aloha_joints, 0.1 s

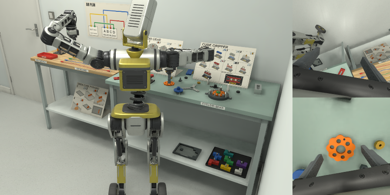R joints 83 61 -92 117 -97 84 -27, 385 -245 40, 0 0 -100, 99 -11 0, 102. L joints 22 122 -1 106 -54 102 -52, 285 425 317, 0 0 -100, 91 41 0, 110. Torso joints 397. Base. Camera -1481 -48 778, 90 -1 -43, -1 -100 0
[0.385, 2.124, -0.014, 1.857, -0.950, 1.782, -0.903, 1.00, 1.448, 1.066, -1.610, 2.042, -1.688, 1.465, -0.475, 0.92, 0.397, 0.000, 0.000, 0.000]

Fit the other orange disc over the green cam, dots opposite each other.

[0.385, 2.124, -0.014, 1.857, -0.950, 1.782, -0.904, 1.00, 1.406, 1.059, -1.629, 2.028, -1.732, 1.423, -0.476, 0.92, 0.397, 0.000, 0.000, 0.000]
